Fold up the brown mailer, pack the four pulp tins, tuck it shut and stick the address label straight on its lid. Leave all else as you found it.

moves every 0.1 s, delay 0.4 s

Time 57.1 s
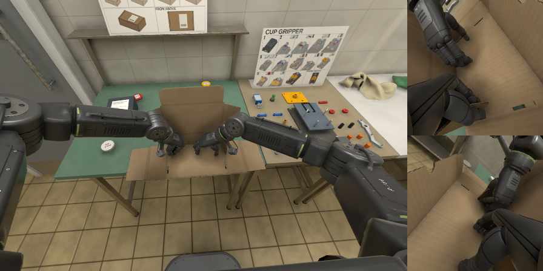C550 R504642346499600501401499514060t511504605i517576605m503576605r490577602l477577591e586587301 L470642346466594499415469457000t514471604i517460605m504458604r490459602l478461592e414554302

Rm501496501
Rt505498500 L495513503491499502500
Rm501497501 L495513503488499501500
Rt505497500 L495513503488499501500
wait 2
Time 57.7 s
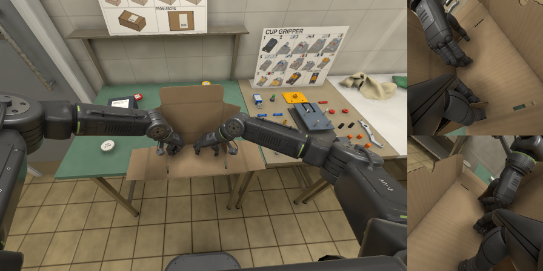C550 R504642346499600501401499514060t511503604i517576605m504575605r490577602l477577591e586587301 L470642346466594498415468458000t514471604i517460605m504458604r490459602l478461592e414554302

Rt505498501m501497501 L495515502
hold
Rm501498501
Rt505498500 L495515502493500502500
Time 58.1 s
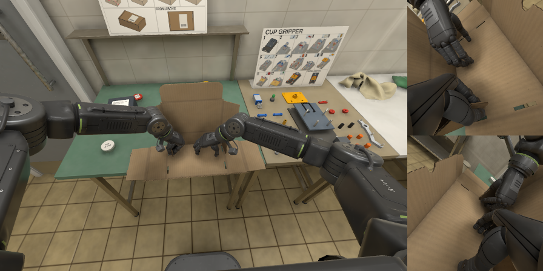C550 R504642346499600501401499514061t512503604i517576605m503576605r490577602l477577591e586587301 L470641346467594493415467460000t513471604i517460605m504458604r490459602l478461592e415555303

L495515503490499502500
Rm501498500 L495516503487499502500
L495516503487499502500
Rm502498500
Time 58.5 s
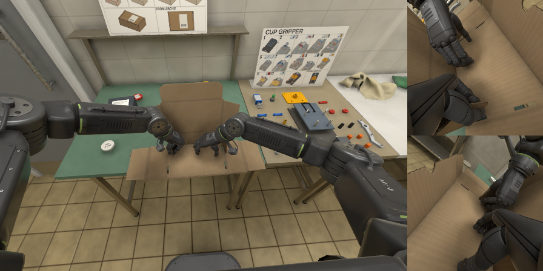C550 R505642346499600501401499514060t512503605i517576605m503576606r490577602l477577591e586587301 L470641347467594493415467460000t514471604i517460605m504458604r490459602l478461592e415555303

Rt506497499
Rm501499501
hold
hold
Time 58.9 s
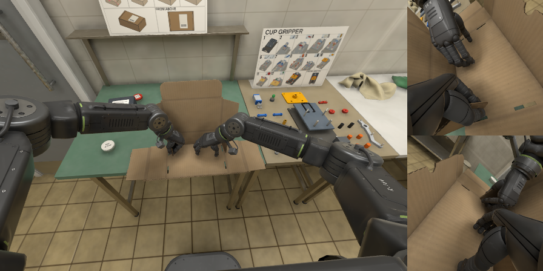C550 R505642346500600501401499514061t512503605i517576605m503576605r490577602l477577591e586587302 L470641347468594488414465462000t513471604i517460605m504458604r490459602l478461592e416556303

Rt502500500m501499501 L495518502489500502500
Rt501500501 L495518503485500502500
L495518503485500502500
Rt500500501
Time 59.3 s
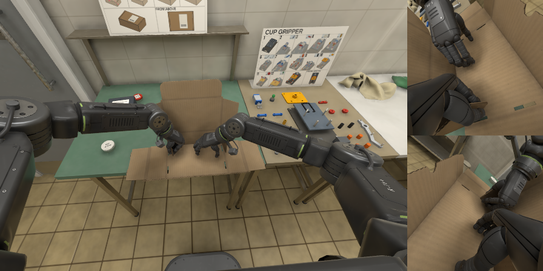C550 R505642346499600501401499514063t516501604i517576605m503576605r490577602l477577591e586587302 L470641347468594487414465462000t513471604i517460605m504458604r490459602l478461592e416557303

hold
Rt500501500m501500501
hold
Rt499501500
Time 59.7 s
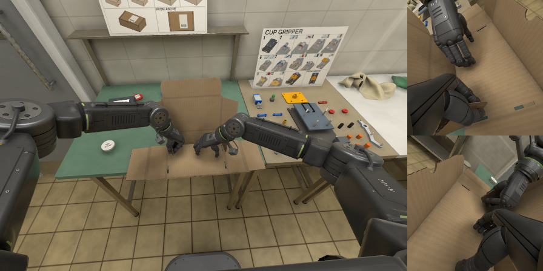C550 R505642346499600501401499514063t515501605i517576605m503576605r490577602l477577591e586587302 L470640348468593481414464465000t513471604i517459605m504458604r490459602l478461592e417558304

hold
Rt498501500 L494519500497499504500
L494519499501499504500
Rt498502500 L494518499506499504500e500495501
Rt497502500 L494517499507499504500e500495501
L495516500504499504500
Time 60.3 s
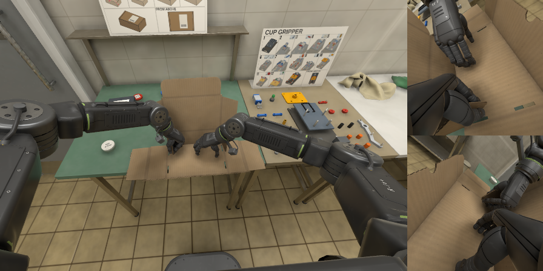C550 R505642346499600501401499515063t515501605i517576605m503576605r490577602l477577591e586587302 L470640348469593481414464465000t513470604i517459605m504458604r490459602l478461592e417559304

Rt496502500 L495514501500499503500
hold
Rm501500502
Rt495503501
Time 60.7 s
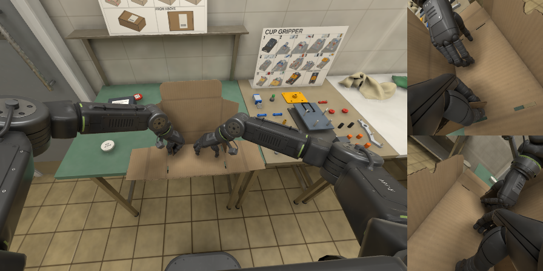C550 R505642345499600501401499515062t515501604i517576605m504576605r490577602l477577591e586587301 L470641347467594490414466461000t513470604i517459605m504458604r490459602l478461592e415555303

Rt494503501
R501506501t494503500
R502489499499501499500
R505468494499502499500t498502500i500498501m500499500
R510449485t502507500i500494501m500496499
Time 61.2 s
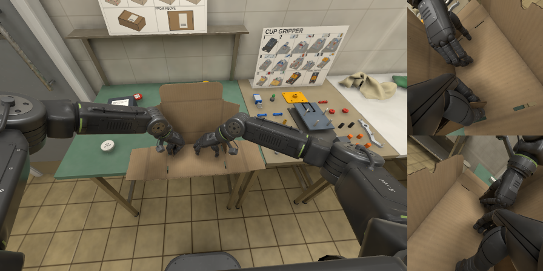C550 R505642345499600501401499515062t515502605i517576605m504576605r490577602l477577591e586587301 L470642346467594494414467460000t513470604i517459605m504458604r490459602l478461592e415554303

R518442475500503499500t503498500i500500501m499500499e535471492
R527448468i500502500e542471484
R536458463499502500500
R545472459499502500500
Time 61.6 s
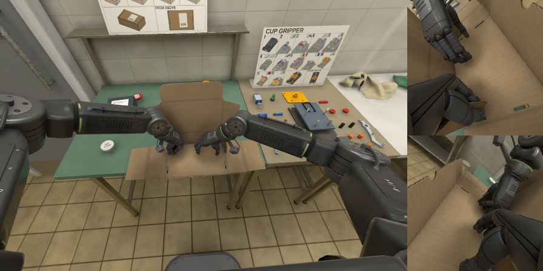C550 R506637343500600500401500516059t510504605i517575605m504576606r490577602l477577591e588585300 L470641346467594494414467460000t513470604i517459605m504458604r490459602l478461592e415554302

R552484457
R556493455499502500500
R558496455
R558497454498502500500
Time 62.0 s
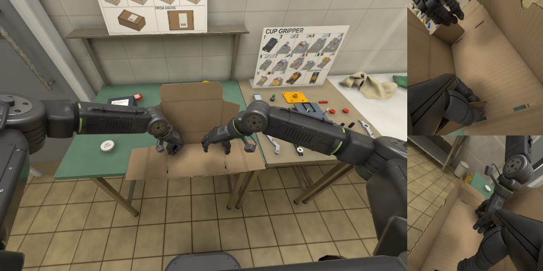C550 R514621333500600501402500518061t512503605i517576606m503576606r490577602l477577591e600577296 L470642346467594494414467460000t513470604i517459605m504458604r490459602l478461592e415554302

R556500455
R545514456
R531531459499501499500
R516546468499502499500
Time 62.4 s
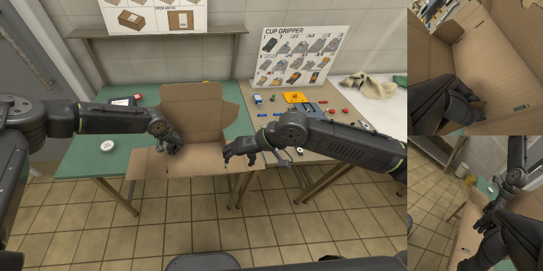C550 R532618319499600502402499520061t512503605i517576606m503576606r490577602l477577591e616570281 L470642346467594494414467460000t513470604i517459605m504458604r490459602l478461592e415554302

R505554480
R498554496499503500500
R494551509
R493540524
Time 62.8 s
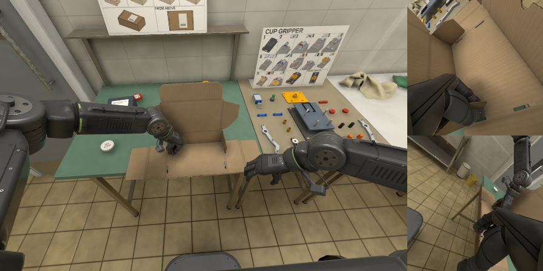C550 R546622305499600501402499522061t512502605i517576606m503576606r490577602l477577591e626561263 L470642346467594494414467460000t513470604i517459605m504458604r490459602l478461592e415554302

R494528535500500499500
R498509544500499499500e487514525
R501494549500497499500
R496483550500493499500
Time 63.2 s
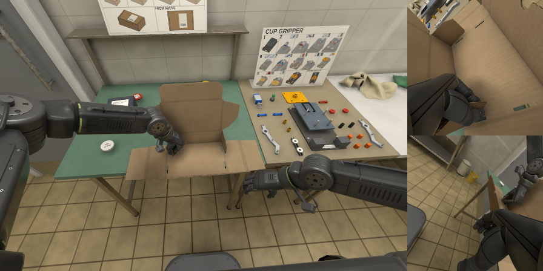C550 R546639303499600500403499524061t512502605i517576606m503576606r490577602l477577591e626565262 L470642346467594494414467460000t513470604i517459605m504458604r490459602l478461592e415554302

R487477548500489500500l499501500
R475475541500485498500
R465477532500482496500
R457483520500479494500
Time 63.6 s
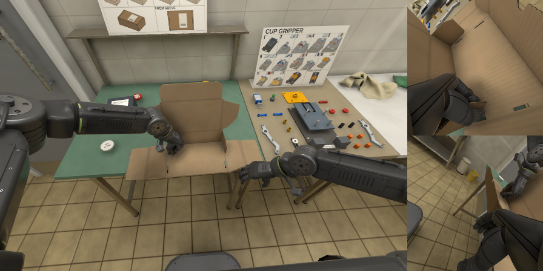C550 R546642316500600500403500522061t512502605i517576606m503576606r490577602l478577591e622571269 L470642346467594494414467460000t513470604i517459605m504458604r490459602l478461592e415554302

R453491508500478493500
R453502494500478494500
R458508485500480496500e472510525
R470496488500490500500e486502514
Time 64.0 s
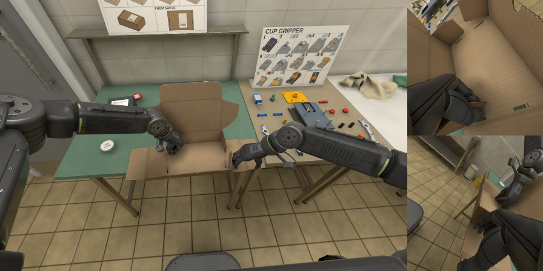C550 R537634328503600500400503503061t512502605i517576606m503576606r490577602l477578591e613575283 L470642346467594494415467460000t513470604i517459605m504458604r490459602l478461592e414554302

R484478496500500504500i501503500
R495461505499509507500i501503500
R500456509499512507500
R501467508499510505500i501502500
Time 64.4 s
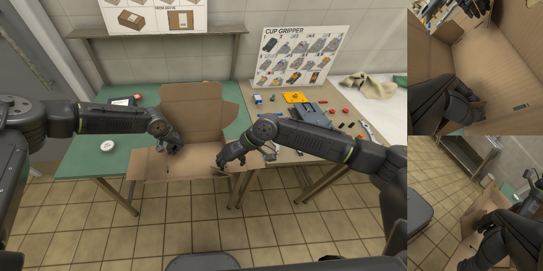C550 R525634326508600501402508483060t512502605i517574606m503576606r490577602l477578591e605578291 L470642346467594494414467460000t513470604i517459605m504458604r490459602l478461592e415554302

R500481505
R499493503i500500499
Ri499499500
hold
